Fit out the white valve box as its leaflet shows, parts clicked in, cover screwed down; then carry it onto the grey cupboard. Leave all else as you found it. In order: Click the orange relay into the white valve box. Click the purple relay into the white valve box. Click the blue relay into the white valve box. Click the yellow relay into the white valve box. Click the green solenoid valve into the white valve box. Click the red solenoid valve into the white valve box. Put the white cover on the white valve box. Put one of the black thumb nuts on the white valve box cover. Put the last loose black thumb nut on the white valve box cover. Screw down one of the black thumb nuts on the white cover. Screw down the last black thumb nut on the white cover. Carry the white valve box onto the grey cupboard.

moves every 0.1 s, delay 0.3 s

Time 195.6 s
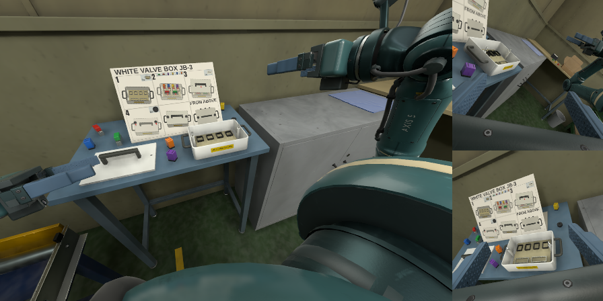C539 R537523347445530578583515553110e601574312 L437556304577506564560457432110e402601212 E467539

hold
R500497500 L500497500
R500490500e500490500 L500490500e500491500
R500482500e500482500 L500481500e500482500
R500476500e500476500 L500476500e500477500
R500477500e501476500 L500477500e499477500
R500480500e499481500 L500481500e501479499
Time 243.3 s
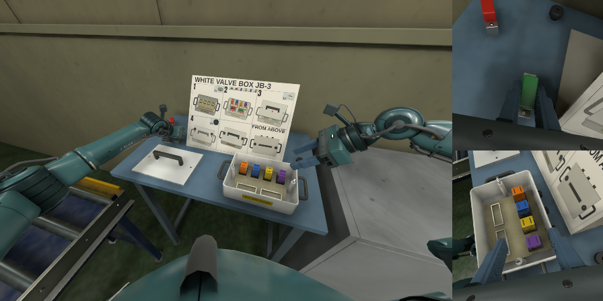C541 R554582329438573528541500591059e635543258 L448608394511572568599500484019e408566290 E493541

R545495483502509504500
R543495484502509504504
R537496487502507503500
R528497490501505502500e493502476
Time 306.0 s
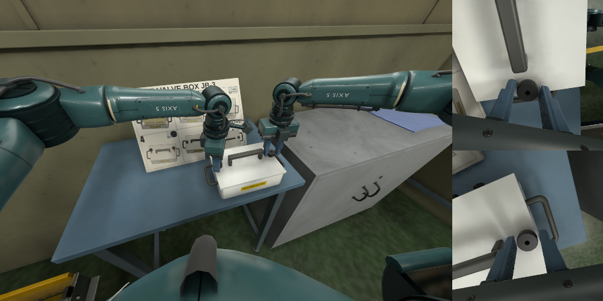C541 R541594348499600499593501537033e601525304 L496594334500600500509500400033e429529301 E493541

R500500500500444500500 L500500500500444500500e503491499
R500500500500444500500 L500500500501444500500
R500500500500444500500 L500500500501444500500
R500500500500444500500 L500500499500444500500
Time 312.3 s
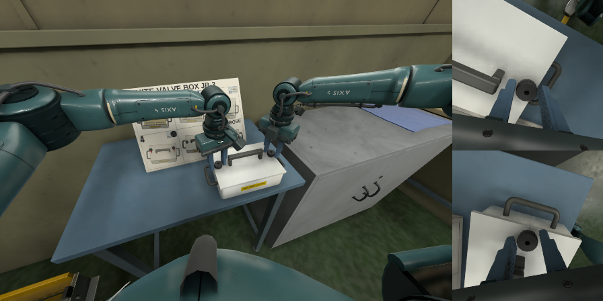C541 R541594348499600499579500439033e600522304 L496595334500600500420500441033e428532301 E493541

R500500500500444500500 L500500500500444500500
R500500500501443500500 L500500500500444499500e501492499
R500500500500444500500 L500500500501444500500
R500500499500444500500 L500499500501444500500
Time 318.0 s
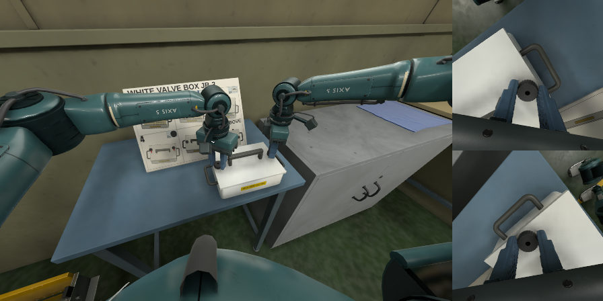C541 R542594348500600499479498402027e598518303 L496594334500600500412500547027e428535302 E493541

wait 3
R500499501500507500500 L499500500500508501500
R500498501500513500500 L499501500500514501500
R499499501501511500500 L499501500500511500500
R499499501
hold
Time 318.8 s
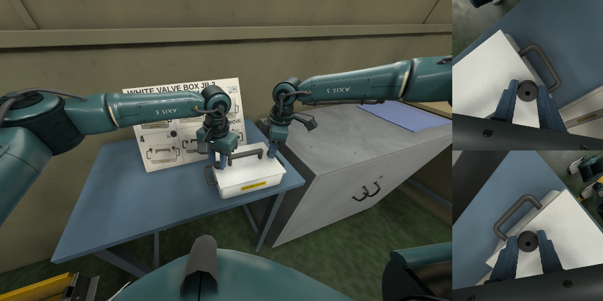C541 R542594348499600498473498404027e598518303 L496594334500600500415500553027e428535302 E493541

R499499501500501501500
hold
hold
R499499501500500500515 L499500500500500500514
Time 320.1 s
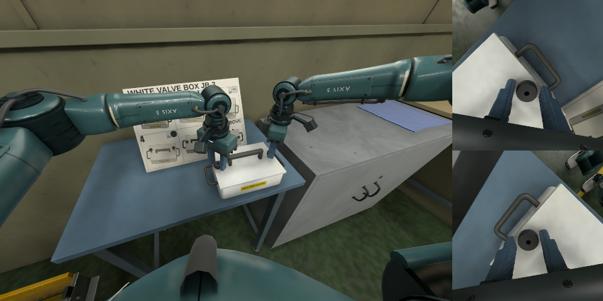C541 R541594348499600499466498406034e598517303 L496594334500600500419500558034e428535302 E493541

R504471500501488499505 L494472497498486500513
R505482501500475498500 L491483497497472500500
R506493502500463496507 L489496496496460501513e492494497
R508502502501456495500 L486505496495454501500e490496497
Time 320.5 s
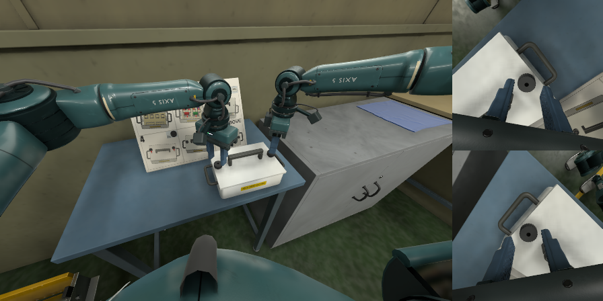C541 R542586348499600499469499405039e599515302 L496587334500600499417500555037e428531301 E493541

R508503502501454496507 L486507495494453500512
R509504502501454496500 L487508494491453497500
R509504503501454496507 L489507493488454493511
R509505504503454496500e509502494 L490507494487454491500
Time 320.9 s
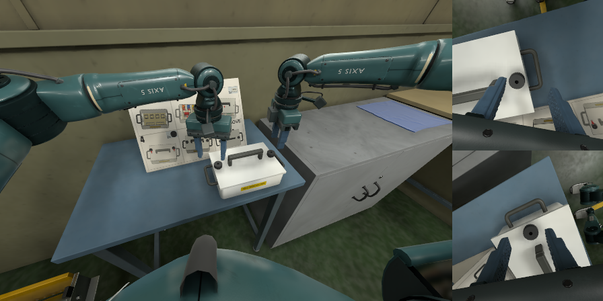C541 R545582349503600501517500401049e600514301 L491583332500600494400501507059e425528300 E493541

R508504505505454497506e512503492 L491508494487454490512
R508503505508455497500 L492508495488455487500
R508504505510455498507 L493507497490457484511
R507504505511455499500 L494507499493458480500e456517471
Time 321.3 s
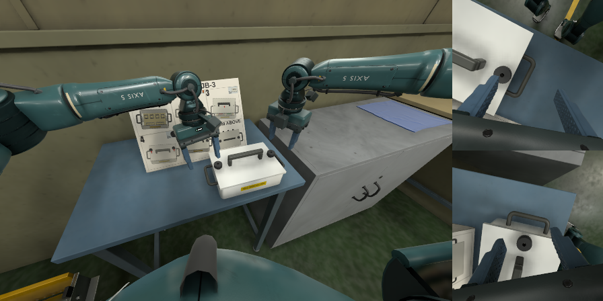C541 R548584350505600507575501434063e603517299 L486586329516597483418504442079e415532297 E493541

R506504505511455500506e523513482 L494506501496459477508e454517464
R506504505511455500500 L494505502498462477500
R506504505511455500507 L494504503498466479504
R505506503510456504500 L495504502498473483500
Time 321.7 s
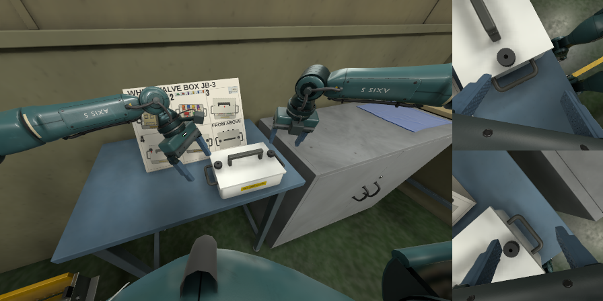C541 R552585352498597523600504494076e612521294 L484589328548587489470505405098e398539287 E493541

R503505502508458509506 L496502502499481487500
R502506501507460512500 L498501501500489493500
R501506501506460514506e508525493
R501506500505460515500e503528500
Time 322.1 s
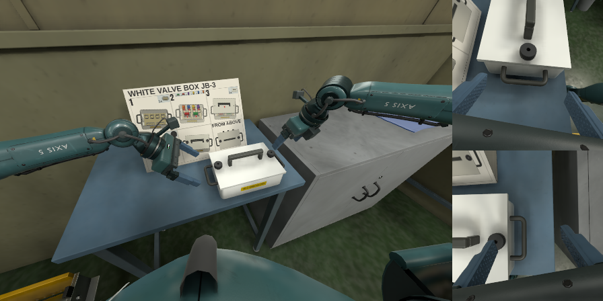C541 R554587354477592530583503556090e621528286 L481591329570569517521502402110e384546273 E493541

R502506499505459516505e496525509 L500501501500500500500
R502505498506460515500
R502505498505463515503 L500500500
R502504498504468513500
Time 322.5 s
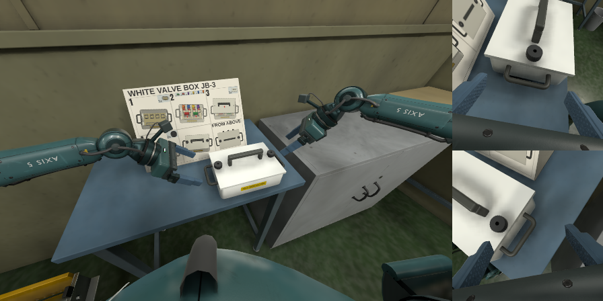C541 R555589355441580511531509595106e624541284 L480591329572565524531501405110e381547270 E493541

R502503498504475510500
R502502498503484506500
R501501499501492502500
hold
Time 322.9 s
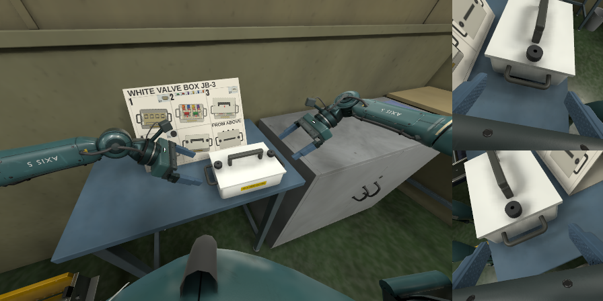C541 R556591354428568486484504599110e619545291 L480591329572565524531501405110e381547270 E493541

hold
hold
hold
hold
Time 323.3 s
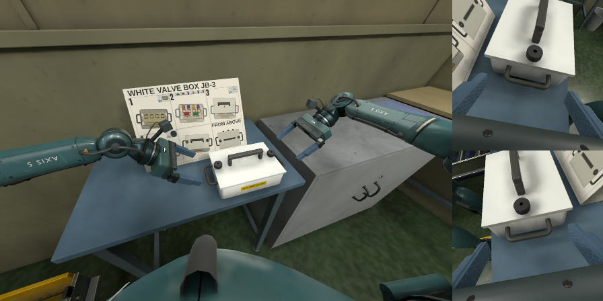C541 R556591354427564476469500595110e615547295 L480591329572565524531501405110e381547270 E493541

R500501500
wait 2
R500502499 L501502500
R496509498 L505509501
R492517497 L510517502499501499500
R488521495 L514521503499502499500e511508513
R486521495 L516522504
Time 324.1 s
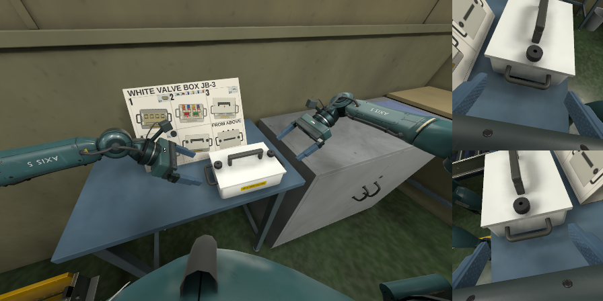C541 R556592354427564476469500595110e615547294 L481591329572565524531501405110e382547270 E493541

R486518495 L516519504
R486515495 L514516504
R489509497 L510509503
R494505498 L506505502
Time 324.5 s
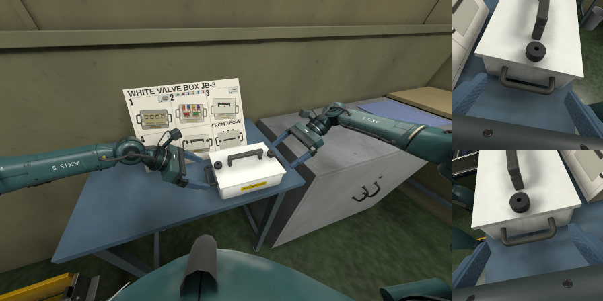C541 R552600352427564476470500595110e615550295 L486600331573564522529500404110e385550275 E493541

R498502499 L503502501
R499501500
hold
R500500500501500500469 L500500500500500500469
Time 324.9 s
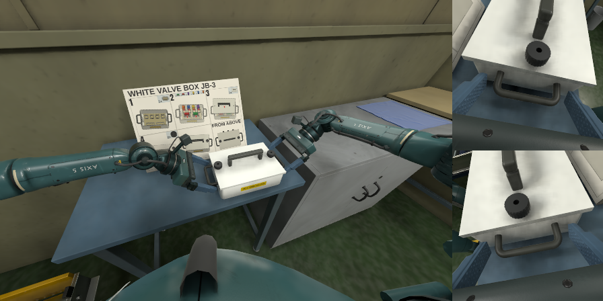C541 R547604350427564476470500595110e614552295 L490604332573564522529500404110e389553279 E493541

hold
hold
hold
hold
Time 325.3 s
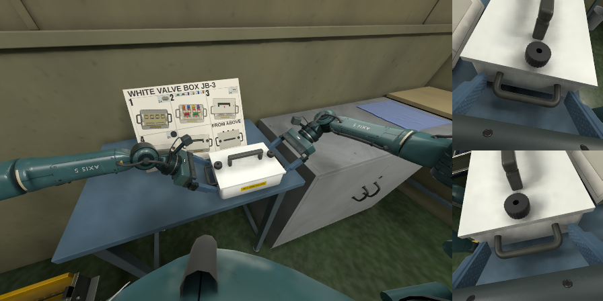C541 R547605350427564477470500595105e614552295 L491605332573564522529500404106e389553279 E493541

hold
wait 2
R500495500 L500495500
R500489500 L500489500
R500481500 L500481500
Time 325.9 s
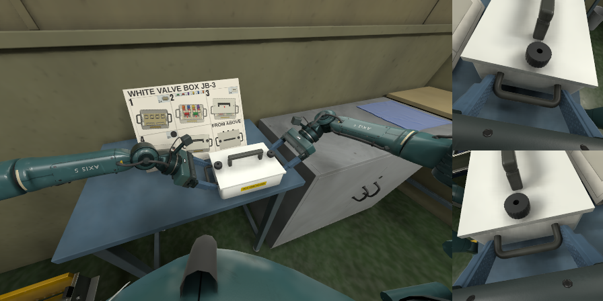C541 R547605350427564477470499595089e614552295 L491605332573564522529500404089e389553279 E493541

R500475500 L500474500
R501472500500500501500 L499471499
R501473500 L500473499
R501482500 L499483499
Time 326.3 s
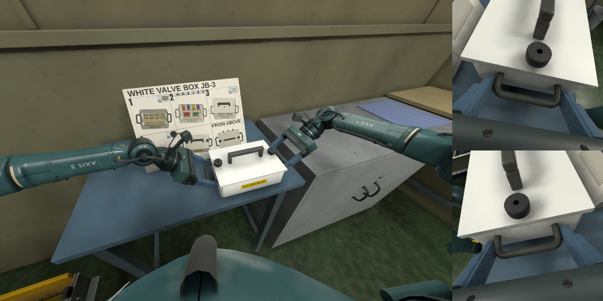C541 R547599350427565477470500595089e615550294 L491599332573565522529499404089e389550279 E493541

hold
L499498500
hold
hold
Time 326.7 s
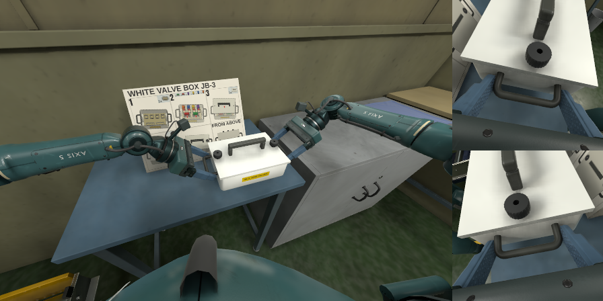C541 R547592350427565477469500595089e616548294 L491592332573565522529499404089e388547278 E493541

B500499500
B501497500
B501493500
B502490500
B502488500
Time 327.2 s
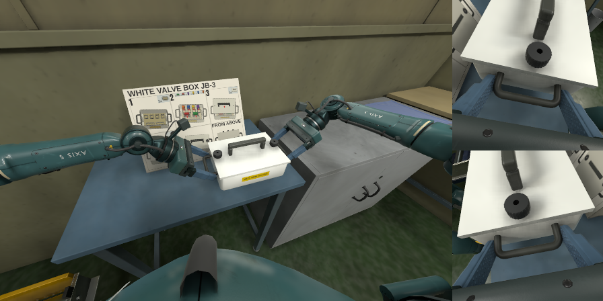C541 R547592350427565477470500595089e616548294 L491592332573565522529499404089e388547278 E493541

B503486500
B503483500
B503480500
B504478500
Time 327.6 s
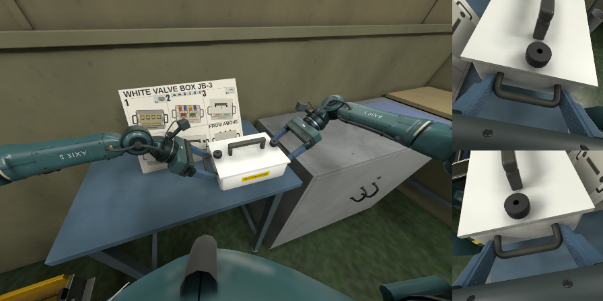C541 R547592350427565477470500595089e615548294 L491592332573565522529499404089e388547278 E493541

B504476500
B505473501
B505471501
B505469501
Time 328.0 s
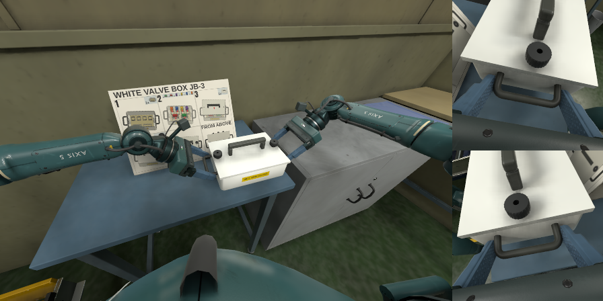C541 R547592350427565477470500595089e616548294 L491592332573565522529499404089e388547278 E493541

B505468500
B506466500
B507465500
B507463501
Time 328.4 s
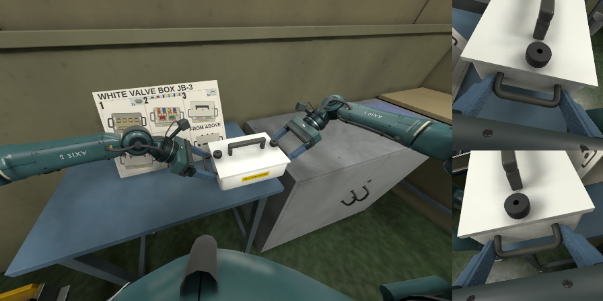C541 R547592350427565477470500595089e616548294 L491592332573565522529499404089e388547278 E493541

B506462501
B506461501
B507461500
B507460500
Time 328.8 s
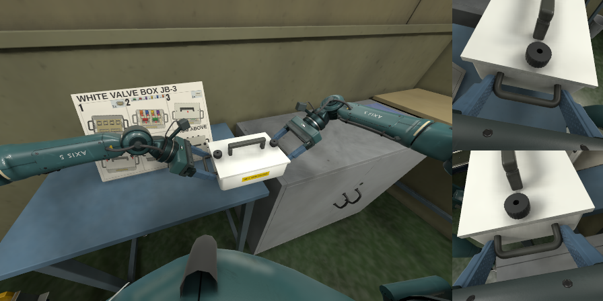C541 R547592350427565477470500595089e616548294 L491592332573565522529499404089e388547278 E493541

B507459500
B507459501
B508459501
B507459501
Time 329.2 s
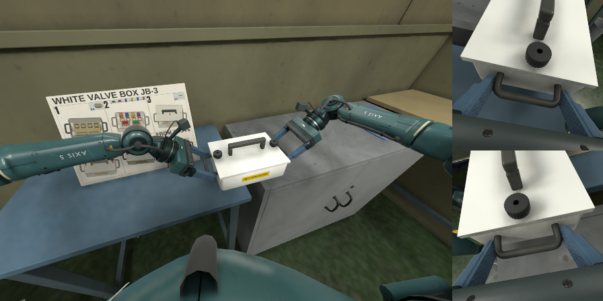C541 R547592350427565477470500595089e616548294 L491592332573565522529499404089e388547278 E493541

B507459500
B507460500
B507460501
B507461501
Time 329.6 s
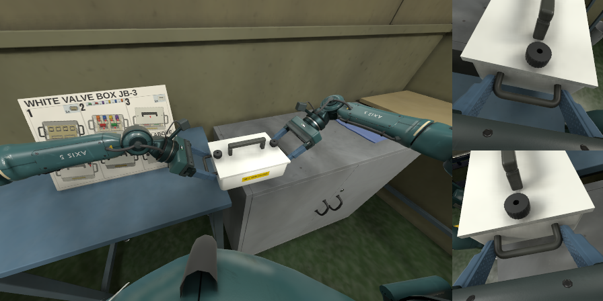C541 R547592350427565477470500595089e618548294 L491592332573565522529499404089e390547279 E493541

B507462501
B506464500
B506465500
B506466500
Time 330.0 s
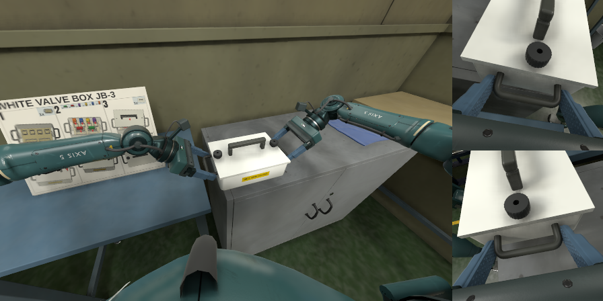C541 R547592350427565477470500595089e616548294 L491592332573565522529499404089e388547278 E493541

B506468501
B505470501
B505472500
B504473500
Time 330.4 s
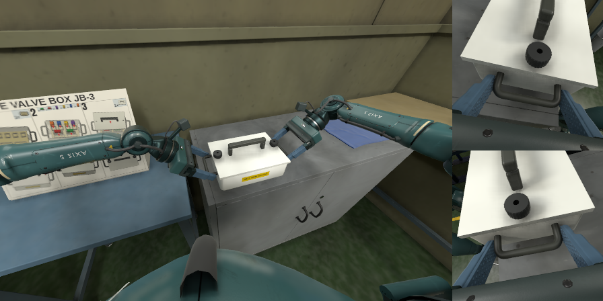C541 R547592350427565477470500595089e616548294 L491592332573565522529499404089e388547278 E493541

B504476500
B504478501
B504481500
B503483500
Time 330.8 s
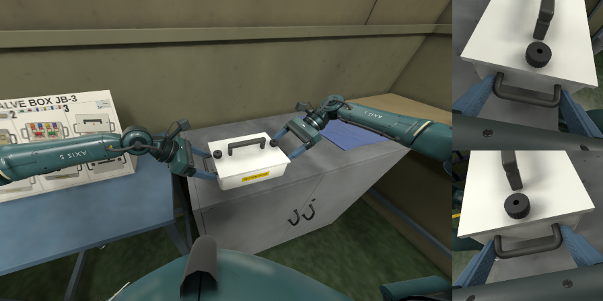C541 R547592350427565477470500595089e616548294 L491592332573565522529499404089e388547278 E493541

B502486500
B502488501
B502491500
B501494500
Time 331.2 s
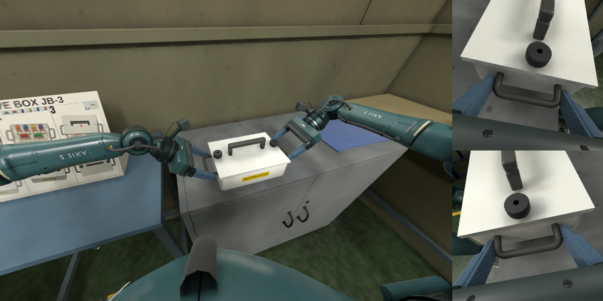C541 R547592350427565477470500595089e615548294 L491592332573565522529499404089e388547278 E493541

B500497500
R500497499
hold
hold
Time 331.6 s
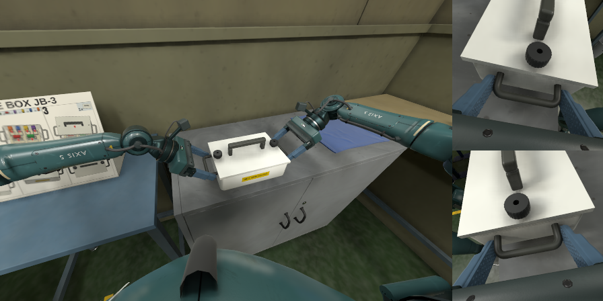C541 R547592350427565477470500595089e615548293 L491592332573565522529499404089e388547278 E493541

hold
hold
R491498505500500500500 L489498504
R480498511 L479498510
R469498517 L468498516
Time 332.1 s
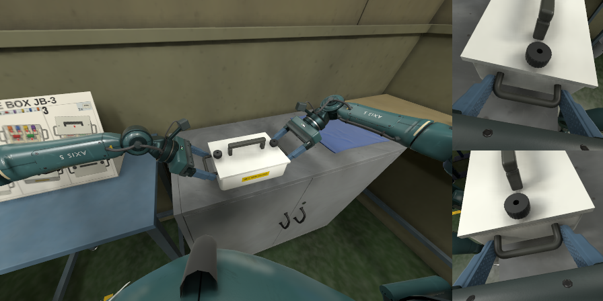C541 R547592350427565477469500595089e616548294 L491592332573565522529499404089e388547278 E493541

R465499519 L464500518
R470505516 L469505515
R479512511 L478512511
R491517505 L489517505
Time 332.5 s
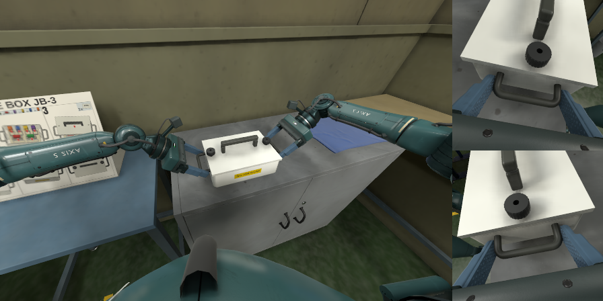C541 R540593354428565477469500595089e610548299 L483592336573564521529499404089e386549275 E493541

R498518501 L496518501
R501513500 L499514500
R501508500 L500508500
R501505500 L499506499
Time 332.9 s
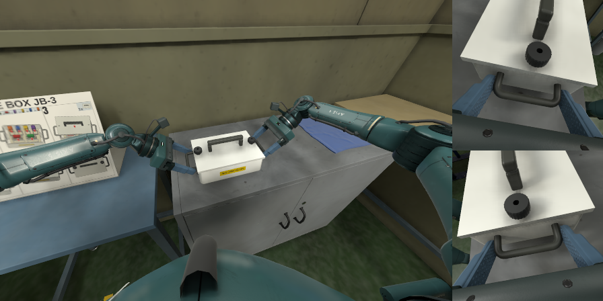C541 R530598359428565477469500595089e602551305 L474597341574564521529499404089e384553272 E493541

R501505499 L499506499
R501505499 L499505499
R501504499 L499504499
R500502500 L499502499
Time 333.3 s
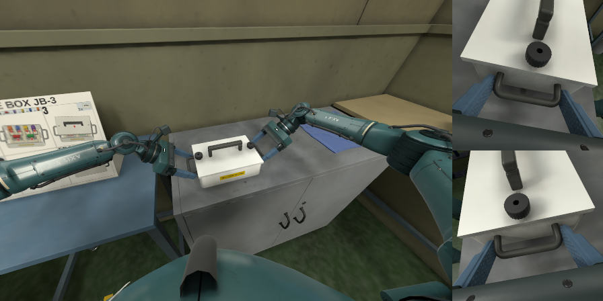C541 R530604359428565477469500595089e601554305 L474603341573564522529499404089e385556272 E493541

hold
hold
R500501500500500500518 L500502500500499501518
R500500500 L500500500
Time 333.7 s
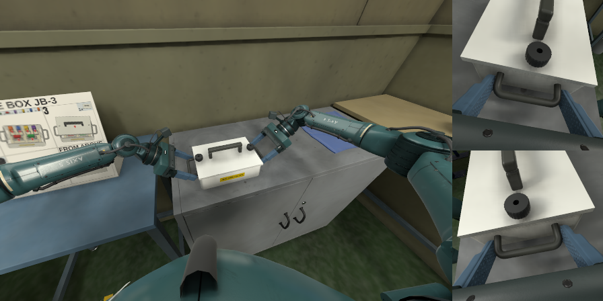C541 R530605360427564477469500595089e600555306 L474605341574564522529499404089e385557273 E493541

R500499499
R502497500 L498498499
R509491502 L491492497
R517483503 L484483493
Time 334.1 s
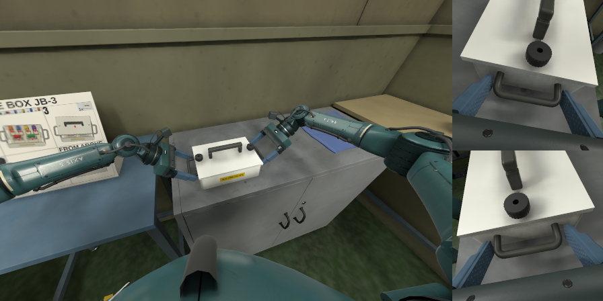C541 R530605360427564477469500595107e601555305 L474604341573564522529500404102e385556273 E493541

R522471495 L484470483
R522461484 L490460474
R519456474500501500500 L498456468
R515457470 L504458467
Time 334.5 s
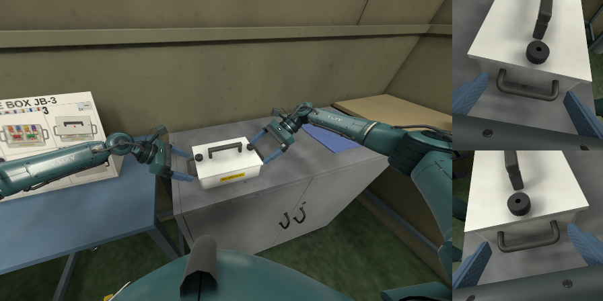C541 R533601360427564477469499595107e602553305 L470601340573565522530500404107e382555270 E493541

R512464473 L505464471
R508473480 L504473478
R504485489 L502485488
hold
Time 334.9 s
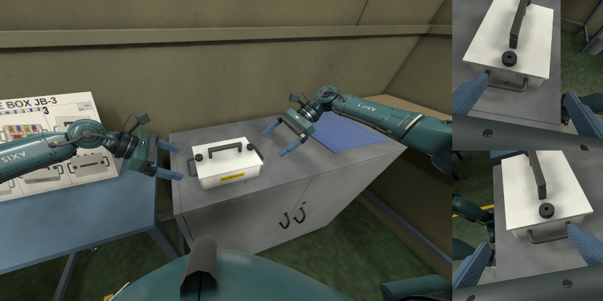C541 R542584351427565478470499595107e614546296 L468584328573565523530500405107e376547261 E493541

hold
hold
hold
hold
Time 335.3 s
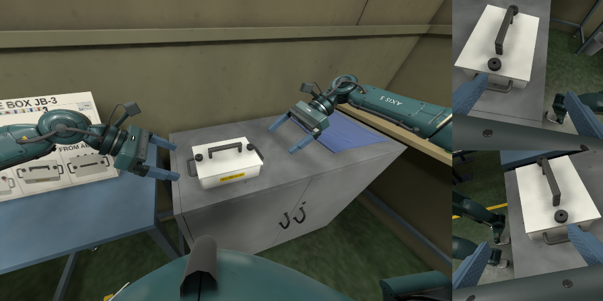C541 R544576346427565477470499595107e618544291 L469576322573565523530500404107e374544258 E493541

hold
hold
hold
hold
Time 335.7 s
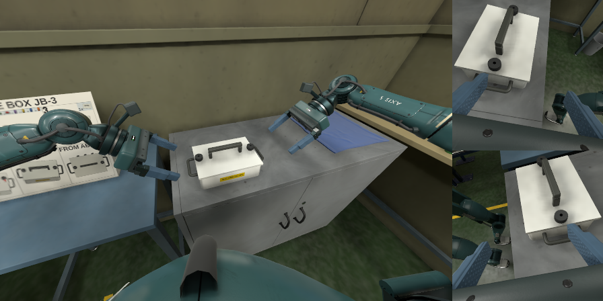C541 R544576346427565477470499595107e618544291 L469576322573565522529500404107e374544258 E493541

hold
hold
hold
hold
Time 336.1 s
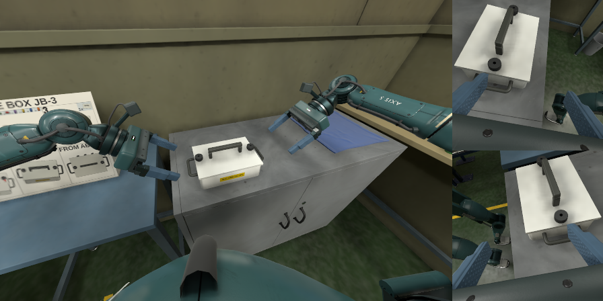C541 R544576346427565477470499595107e618544291 L469576322573565522529500404107e374544258 E493541

done
